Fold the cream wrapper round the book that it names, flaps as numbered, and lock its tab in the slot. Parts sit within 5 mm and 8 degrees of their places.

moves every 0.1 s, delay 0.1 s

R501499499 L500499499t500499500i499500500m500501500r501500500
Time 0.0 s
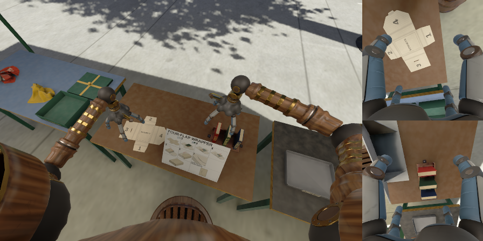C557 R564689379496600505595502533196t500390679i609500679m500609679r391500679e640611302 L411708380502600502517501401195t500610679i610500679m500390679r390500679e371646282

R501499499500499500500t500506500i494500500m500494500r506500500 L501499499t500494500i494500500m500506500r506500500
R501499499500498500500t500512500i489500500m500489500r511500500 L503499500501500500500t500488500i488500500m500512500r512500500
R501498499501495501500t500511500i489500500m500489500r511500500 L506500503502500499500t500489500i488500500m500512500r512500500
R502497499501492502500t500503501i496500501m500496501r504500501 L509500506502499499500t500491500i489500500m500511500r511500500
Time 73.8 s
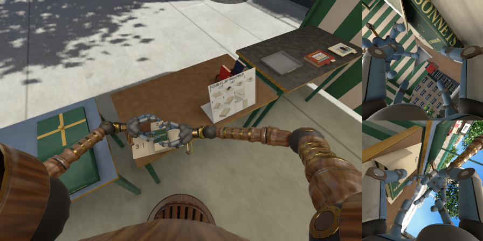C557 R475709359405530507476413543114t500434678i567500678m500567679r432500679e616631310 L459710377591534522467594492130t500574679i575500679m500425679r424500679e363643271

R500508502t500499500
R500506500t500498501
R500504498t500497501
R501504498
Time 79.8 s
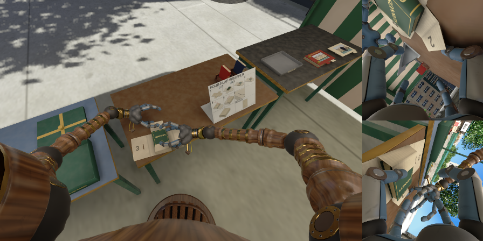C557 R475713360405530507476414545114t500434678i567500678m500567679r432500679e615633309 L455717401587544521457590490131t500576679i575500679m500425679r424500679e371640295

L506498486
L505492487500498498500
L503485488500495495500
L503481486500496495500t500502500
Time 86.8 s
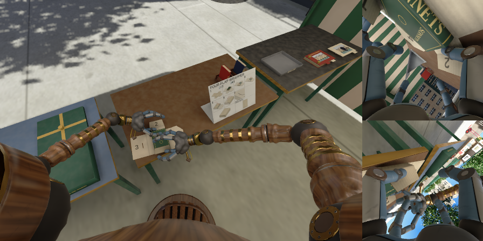C557 R472707344408540500460409514116t500432679i567500678m500567679r432500679e619622315 L461717387587546520455589490130t500575679i577500679m500425679r424500679e365639285

R505496519488507505500 L498506499e502502502
R503501518490507505500e498514491 Lt500503500
R502502518491506504500e495513493
R502503518493504504500 Lt500507500
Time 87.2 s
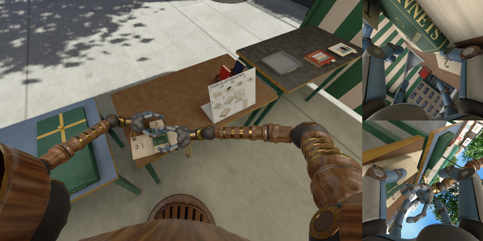C557 R473706353406534503469411533115t500432679i567500678m500567679r432500679e618626312 L460718386586546521456589489127t500571678i576500679m500425679r424500679e365639284

R502505517494503504500
R502507514495502504500 Lt500508500
R503507510496502503500 Lt500509501
R503507506497502501500 L501501499t500510501
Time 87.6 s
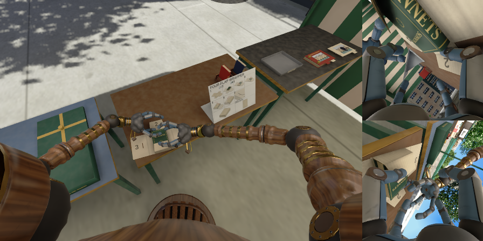C557 R473709359404529503475413542115t500433679i567500678m500567679r433500679e615631311 L460718387586546521456589489127t500572678i576500679m500425679r424500679e365639284

R503507505
R501507502t500499500 Lt500511500
R501506499500500500500 Lt500512500
R501504498t500498500 Lt500513500
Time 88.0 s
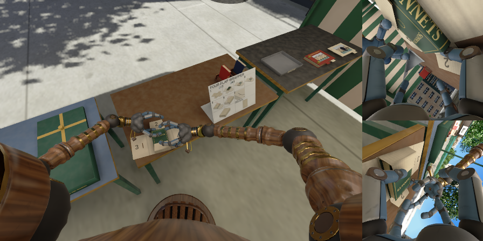C557 R474712361404529504475413543114t500434679i567500678m500567679r433500679e613632311 L460718387586546521455589489127t500572679i576500679m500425679r424500679e365639285

R501503498 L501500499t500514500
Rt500496500 L501495500
L500488502t500514499
Rt500494501 L497478506501498499500
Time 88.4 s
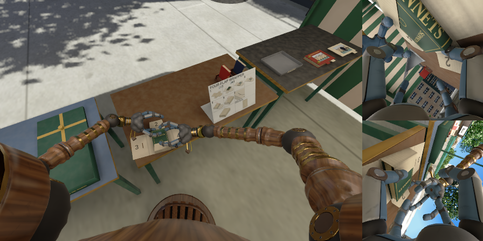C557 R474713361404529504475413543112t500436678i567500678m500567679r433500679e613632310 L460716387586546521456589489137t500581679i576500679m500425679r424500679e364638285

Rt500493501 L495471510501496498500e491490501
Rt500492501 L494474516t500494500
Rt500491501 L493481522t500491500
L493490524t500491500
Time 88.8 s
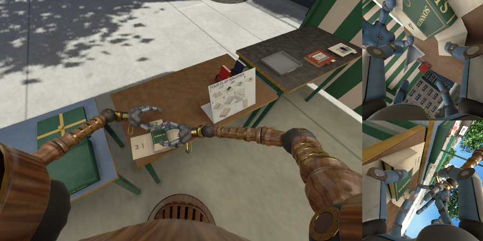C557 R474713361404529504475413543112t500435679i567500678m500567679r433500679e613632311 L457705395586544524457590488136t500581678i576500679m500425679r424500679e361634288

Rt500491501 L494496523
Rt500490500 L494505521e513502521
L495514519e516505520
Rt500489500 L497517512e515508514
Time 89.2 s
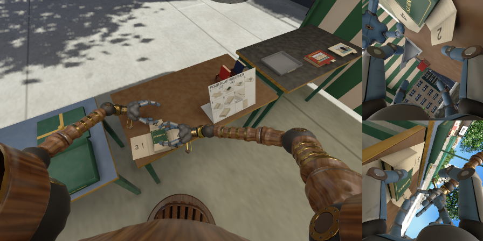C557 R474713361404529504475413544113t500435678i567500678m500567679r433500679e613632310 L454708404587544524458590488132t500576678i576500679m500425679r424500679e366635295

Rt500489501 L500516504e512508508
Rt500488501 L501514498e509507503
L502513494e508507500
R501502498t500488501 L503510493e506505499
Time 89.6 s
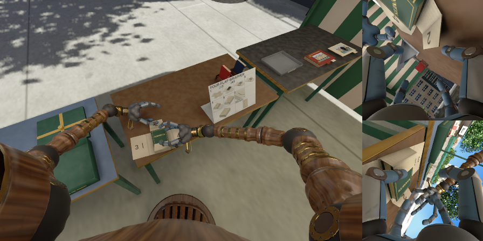C557 R474712361404529504475413544114t500434678i567500678m500567679r433500679e613632310 L454715405587544524458590488132t500576678i576500679m500425679r424500679e370638296

Rt500488501 L502505495
Rt500487501 L501502497
hold
hold
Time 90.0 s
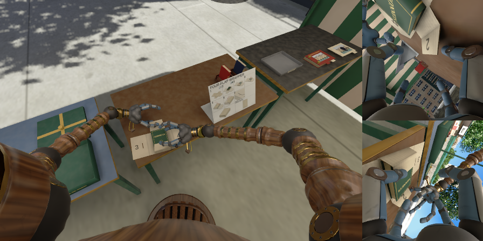C557 R474712361404529504475413544114t500434679i567500678m500567679r433500679e613632310 L454717404586544524458590488132t500576678i576500679m500425679r424500679e371639295

Rt500487501
Rt500486501
hold
L501498498
Rt500486500 L503498491
Rt500485500 L504497485
L504495483501499499500
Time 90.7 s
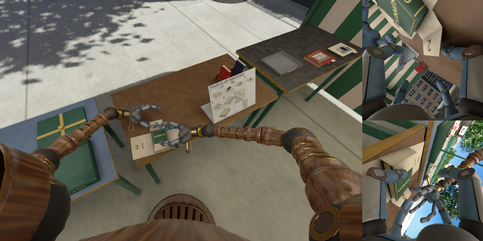C557 R474712361404529504475414544114t500434679i567500678m500567679r433500679e613632310 L455716400586544524457590488132t500576678i576500679m500425679r424500679e369639292

L504493484501499498500
L503488485500500498500e493499488
Rt500485500 L503482486500500498500e490496490
L503481485501500497500t500499501e490496487
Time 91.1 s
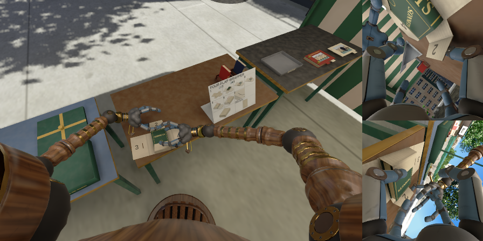C557 R474712361404529504475414544115t500433679i567500678m500567679r433500679e613632311 L456711394587542526460591488132t500576678i576500679m500425679r424500679e365639285

Rt500484500 L503483482501500497500t500499501
L503485479
L504489477500501498500
L503493478501501497500
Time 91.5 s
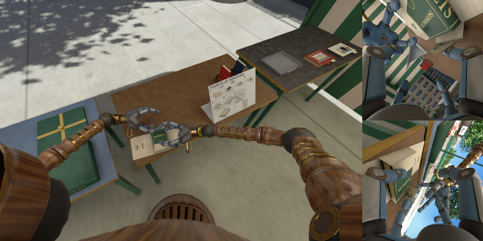C557 R474712361404529504475414544115t500433679i567500678m500567679r433500679e613632311 L457705386588539526463592489132t500576679i576500679m500425679r424500679e361638276

L504497479501500497500t500499500
L504500480500500497500e500504486
Rt500485500 L503502482e501504490
L502504487500501499500e502504492
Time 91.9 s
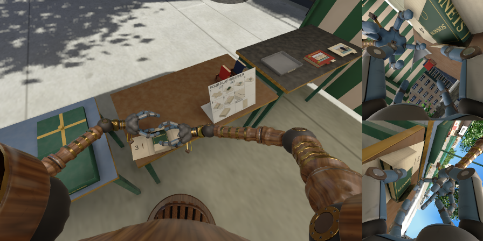C557 R474712361404529504475414544115t500433679i567500678m500567679r433500679e613632311 L458705378590535527466594490130t500574679i576500679m500425679r424500679e361641268

L502505490e503504496
L502506493e503503498
L502507494t500502499e503504500
Rt500486500 L502506496e503503501
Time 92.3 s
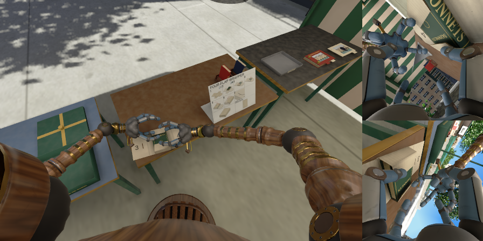C557 R474712361404529504475414544115t500433678i567500678m500567679r433500679e613632311 L458707375590534526467594491129t500574679i576500679m500425679r424500679e362642266

Rt500486501 L501505497e503503501
Lt500503500e502502502
hold
hold
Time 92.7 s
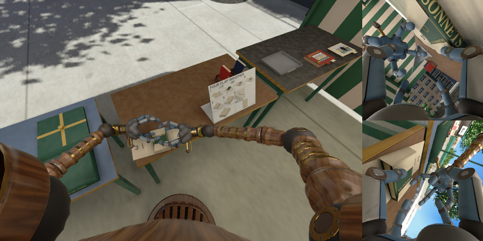C557 R474712361404529504475414544115t500433679i567500678m500567679r433500679e613632311 L459709374590534526467594491130t500574678i576500679m500425679r424500679e362643266

R501503498 L501501500t500504500
R502502497t500486500 L500502500
R502502495 L500501501
R502502494t500487500 L500501502t500505501
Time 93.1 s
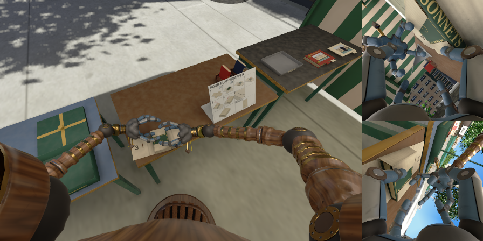C557 R474712360404529504475413544115t500433679i567500678m500567679r433500679e614632311 L458709375590534526467594491130t500574678i576500679m500425679r424500679e363643266

R503502494 L500500502
R503502494 L500500502
R502503495 Lt500506500
R502503496t500488500 L501501501
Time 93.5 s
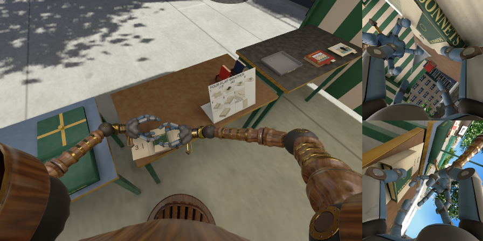C557 R475712359404529504476413544116t500432679i567500678m500567679r433500679e614632310 L458709376590535526467594490130t500574679i576500679m500425679r424500679e363643267

Lt500507500
Rt500489500
hold
Rt500489501 Lt500508500
hold
Rt500490501
Lt500509499
R501502502499497501500 L501500498
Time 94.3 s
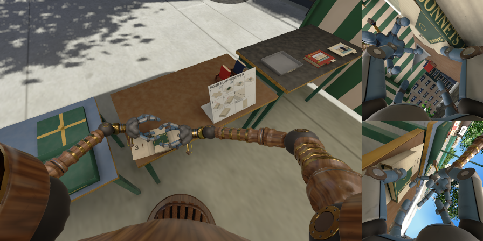C557 R475712358404529504475413544115t500432679i567500678m500567679r433500679e615632310 L458709376590535526466594490130t500574679i576500679m500425679r424500679e363643267

R500503505496494502500 L502500497
R499504506495492502500 L502501496t500509500
R499504507495492502500t500491500 L502501495
R499504507495491502500 L502501494
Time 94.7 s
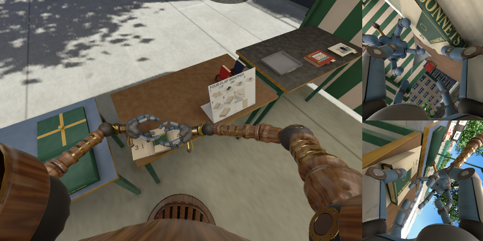C557 R474712360404526493474416548116t500432679i567500678m500567679r433500679e607630317 L458709375590535526466594491131t500575678i576500679m500425679r424500679e362643266

R498505506495490501500 L502501495
R499505506494491500500t500492500 L502501496
R500505506494493500500
R500505506494496501500
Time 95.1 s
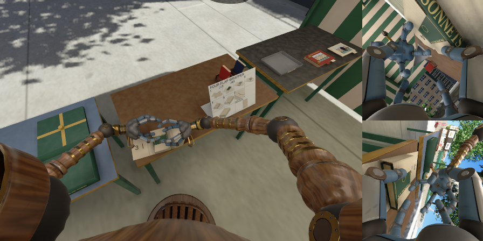C557 R474713362405523477468422553115t500432679i567500678m500567679r433500679e595628324 L459709374590535526467594491131t500576679i576500679m500425679r424500679e363643265

R501505505494498500500
R502505504494499500500t500492501
R502505503495500500500
R502504501497500500500 L501501498
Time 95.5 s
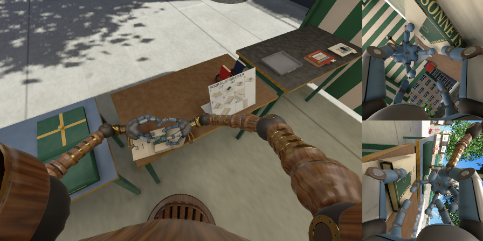C557 R474715364406519472467428561115t500433679i567500678m500567679r433500679e588630325 L459709374590535526467594491131t500576679i576500679m500425679r424500679e363643265

Rr499500500
hold
R501502499r498498500
Rt500493500
Rr497498500
L501501498
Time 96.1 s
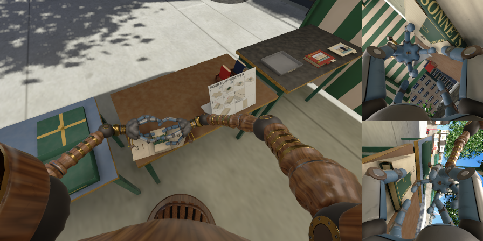C557 R474715365406518472467430563116t500432679i567500678m500567679r434501679e587630325 L459709374590535526467594491132t500576679i576500679m500425679r424500679e362643265

R501503500500500499500 L501499498
R501504501498500499500r496498500 L500496498t500507500
L499492498e496495502
Rt500494500r494496500 L498490498e494493501
Rr493495500 L498492498t500497500e496495501
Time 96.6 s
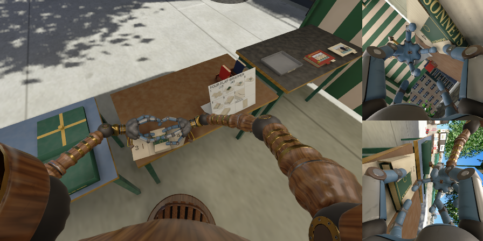C557 R474715366406518472467432565116t500432679i567500678m500567679r436502678e586631325 L458707373590535526467594491138t500582679i576500679m500425679r424500679e361641264

Rr492495500 L497495498t500494500
Rt500495501r491494501 L491498493500498501500t500494500
Rr490494501 L483500487499496502500
L473501480499493503500e487489472
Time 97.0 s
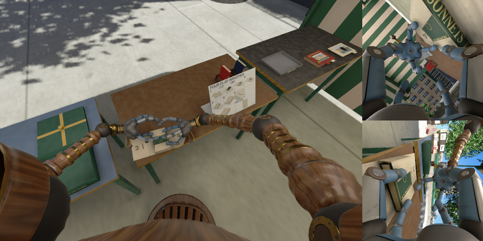C557 R473715365406518472467431565116t500432679i567500678m500567679r436502678e586631325 L455705371589536528466593490132t500577679i576500679m500425679r424500679e358639259

Rr489493500 L467501474498491504500t500499500
R501503498500500499500r489493500 L465502471498491505500e483480462
Rt500496500r488493500 L465503472498491505500e480472470
Rr488493500 L465504473498491505500e478466476
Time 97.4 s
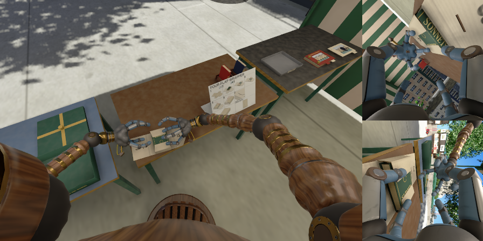C557 R474715366406519472467431565116t500432679i567500678m500567679r435502679e587630326 L440706361582542539462591482131t500576679i576500679m500425679r424500679e350629243

Rr488492500 L466506474498491504500e478463485
Rr487492500 L473508480498493502500e483470494
L482509487499496501500e491483499
Rr486492500 L488512491500498500500e497495501
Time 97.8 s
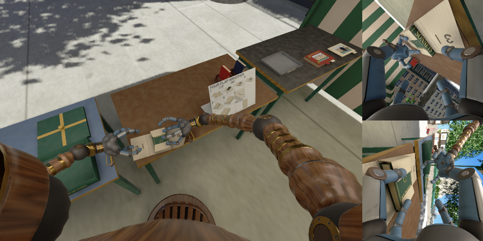C557 R474715366406519472467431564116t500432679i567500678m500567679r435501679e587630326 L426710352575547547460588475131t500576679i576500679m500425679r424500679e343617238

L492515493500498500500e500501502
Rt500497499r485491500 L495513496e501503503
L498508497e501503503
Rt500497500 L501506499e502504504
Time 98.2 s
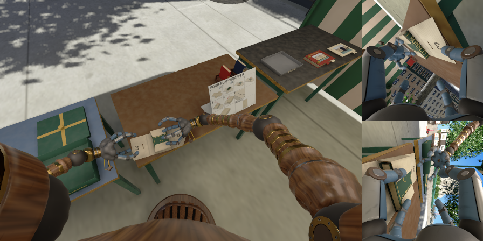C557 R474715366406519472467431564116t500432678i567500678m500567679r435501679e587630326 L423716350574547549461588474131t500576679i576500679m500425679r424500679e343618238

Rr484491500 L505506501e502505504
Rt500498501 L507503502e503506503
Rr483491499 L507500501
L504497500
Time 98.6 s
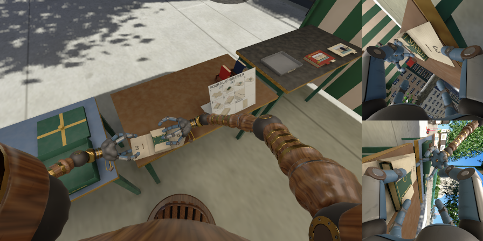C557 R474715366406519472467431564116t500432679i567500678m500567679r434501679e587630326 L424718350573547549461588474131t500576679i576500679m500425679r424500679e344619239

L504494500
Rt500498500 L504491500
Rr482490499 L504487500
L505483501
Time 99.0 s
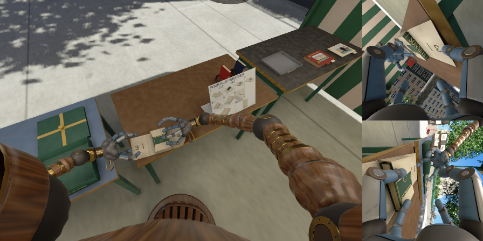C557 R474715366406519471467431564116t500432679i567500678m500567679r434501679e587630326 L425715350573548549460588474133t500578679i576500679m500425679r424500679e343617239

Rt500499500 L507480501t500497500
Rr481490499 L511478502
L513476504500499498500t500496500e493488508
L515475508497497496500
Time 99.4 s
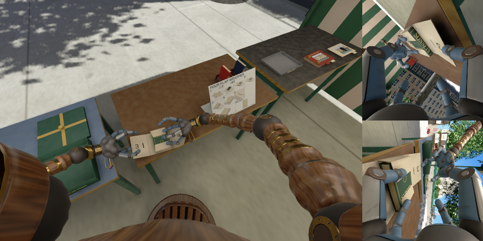C557 R474715366406519472467430563116t500432679i567500678m500567679r433501679e587630326 L427707351573548549460588473133t500578678i576500679m500425679r424500679e339609242

L517476511494496494500t500495501
L519479515491494491500e497494518
Rr483489499 L516483515489492490500e500500513
Rr482489500 L491490503488491490500
